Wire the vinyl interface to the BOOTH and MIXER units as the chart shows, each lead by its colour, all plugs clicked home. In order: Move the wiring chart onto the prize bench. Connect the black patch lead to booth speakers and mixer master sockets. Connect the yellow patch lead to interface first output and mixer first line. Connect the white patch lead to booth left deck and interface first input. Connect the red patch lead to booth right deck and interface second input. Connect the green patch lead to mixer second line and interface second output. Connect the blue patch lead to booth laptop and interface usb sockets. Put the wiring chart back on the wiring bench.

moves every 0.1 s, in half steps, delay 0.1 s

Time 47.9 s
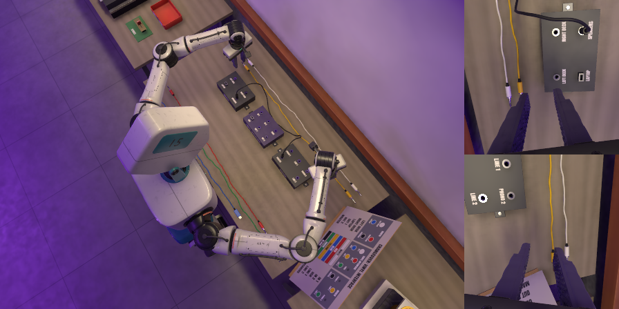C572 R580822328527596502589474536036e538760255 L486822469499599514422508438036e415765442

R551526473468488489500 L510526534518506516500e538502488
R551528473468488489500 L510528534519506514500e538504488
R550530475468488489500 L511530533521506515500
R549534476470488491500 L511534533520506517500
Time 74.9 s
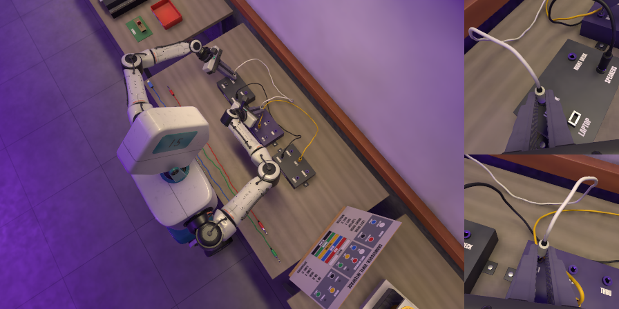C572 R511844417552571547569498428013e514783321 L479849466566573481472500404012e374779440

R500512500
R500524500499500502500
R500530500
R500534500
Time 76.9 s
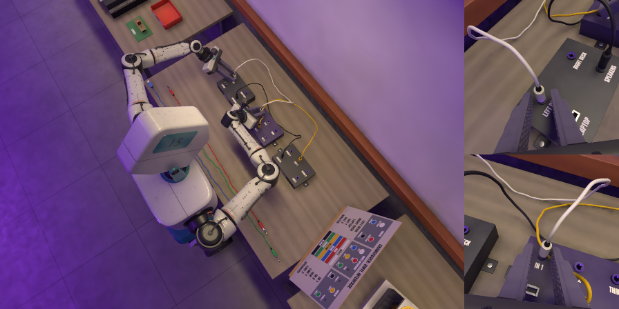C572 R511849417551571548569498428027e513787321 L479850466565573481472500404027e374779440

hold
L502498501
R501502498
hold
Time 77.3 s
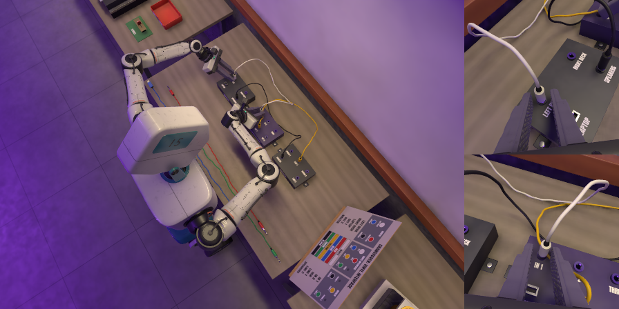C572 R511849417551571548569498428027e513787321 L479849466565573480472500404027e374779440

hold
R501502498
L497492500
L488468503502502501500
L480440503503504502500
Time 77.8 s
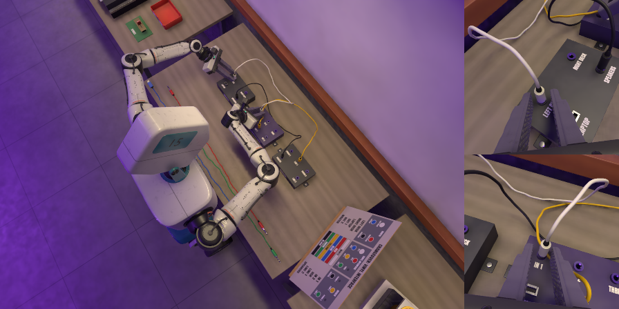C572 R511849417551572547569498428027e513787321 L479849466565573480472500404027e374778440

L482418497504508505500
L494410488506516509500
L512412479509524514500
L529422469510528517500
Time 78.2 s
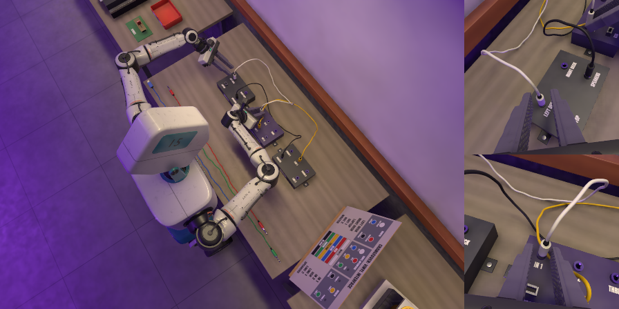C572 R511849417551572547569498428027e513787321 L475834466562576480467502406027e371774440

L542434466512530518500
L551446460514530518479
L560458454514530518500e596478514
L568468450513530517500e604476506
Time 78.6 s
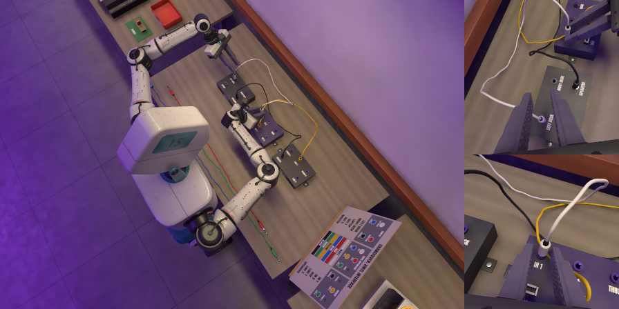C572 R511849417551572547569498428027e513787321 L482818459547584475447504415027e387773444

L576478446513528517500e613478497
L580494444513526517500e613478487
L580512444511526515500
R500502500500500500473 L572532448509524514500
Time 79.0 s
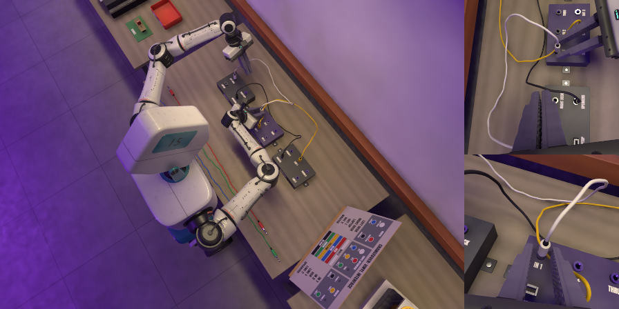C572 R511849417551572547569498428027e513786321 L500812446527593475427503432003e411767443

L555562461509518509500
L536588474506512505500
L522600484503506502500
L515602489502502501500e512536494
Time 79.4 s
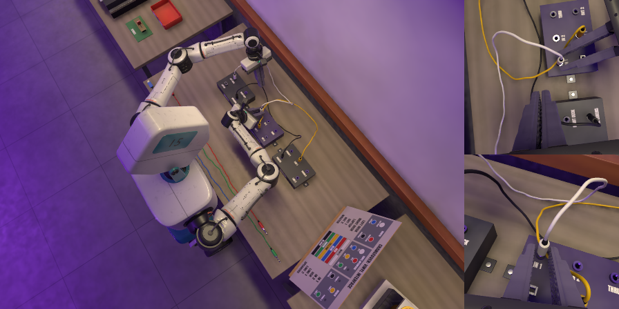C572 R511849417552572547569498427014e513786321 L513824437516596478417501444003e429770438

Re500494503 L510596493
L510584493
L509574491500500500500
L507562493
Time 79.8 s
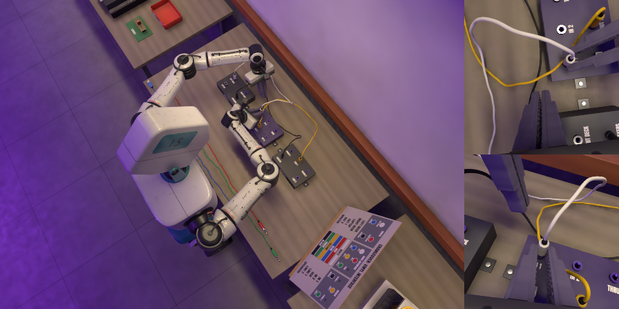C572 R511849417552572547569498427013e513785321 L515846435515596478417500444003e432778436

L506548495
L504534498
L503516500
hold
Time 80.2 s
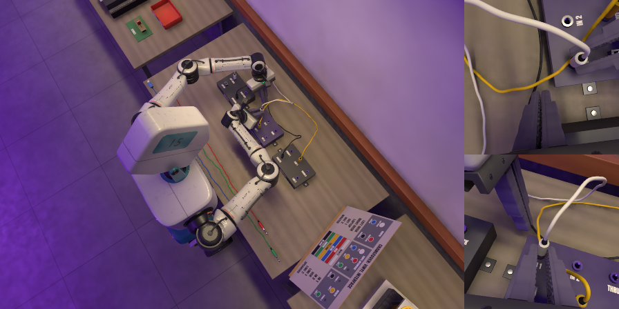C572 R511849417552572547569498427013e513785321 L517856433514597478417500445003e434784434

hold
R499496502 L504500495
R499490502 L507500490502500501500
R499486502 L512500484
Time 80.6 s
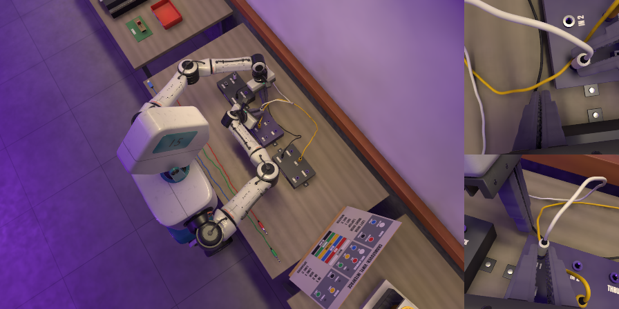C572 R511849417551572547569498427013e513785321 L517857433514597478417500444003e434784434

R499482502 L515498479
R499484502 L519498474
R499486502501500498500 L519498470
L516500474
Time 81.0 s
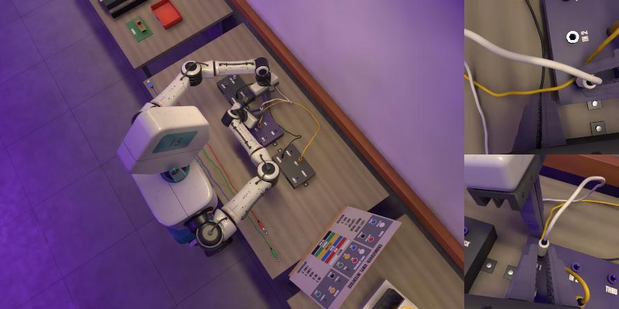C572 R511847417551572546569498427013e513785321 L521857428514597479417500444003e437784432

L514500481
L507500490
L502500497
hold
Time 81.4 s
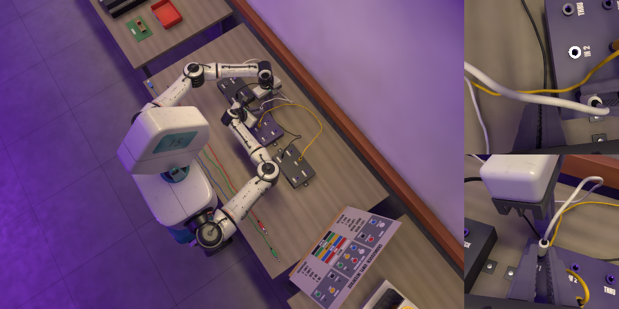C572 R511846417552572546569497427013e513784322 L524857424514597479417500444003e440784430

hold
R500506500
R501514498
R501524498
R501530498
R501536498
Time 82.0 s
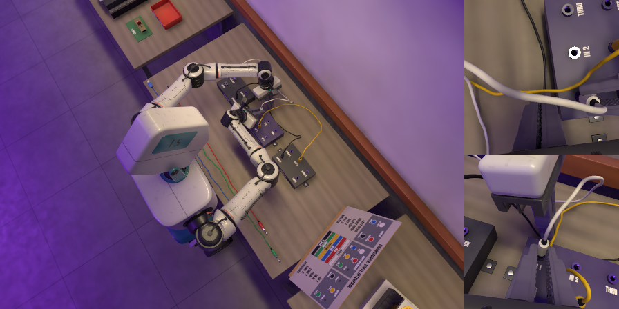C572 R511848417552571547569498428013e513785321 L523857424514597479417500444003e440784430

R501542498
R501536498
R501532498
hold
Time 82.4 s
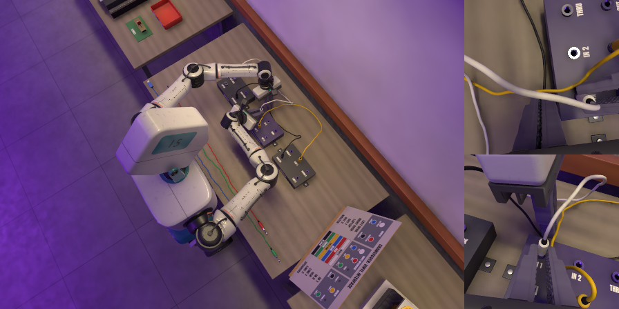C572 R511850417553570548569498427013e512787321 L523857424514597479417500444003e440784430

R501530498
R501520498
R501508498
R501506498
